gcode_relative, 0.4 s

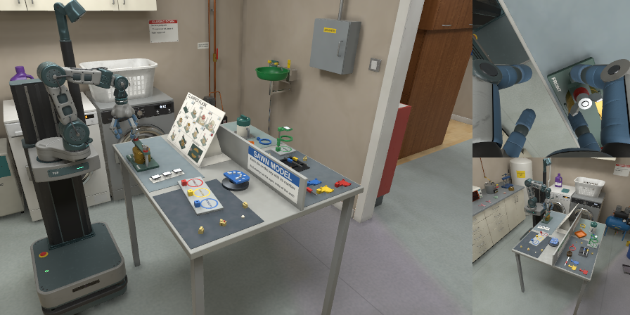R 173 333 1012, 0 1 -100, 94 34 0, 76, tips 0 -46 157, 46 0 157, 0 49 157, -46 0 158. Base. Camera 1819 -76 1667, -75 50 -44, 54 84 3

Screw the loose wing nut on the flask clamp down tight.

G91 G1 X-28.7 Y18.8 Z-0.2 A0.1 B0.1 C4.0 S72.1
M100 (middle) 0.0 -1.6 0.4
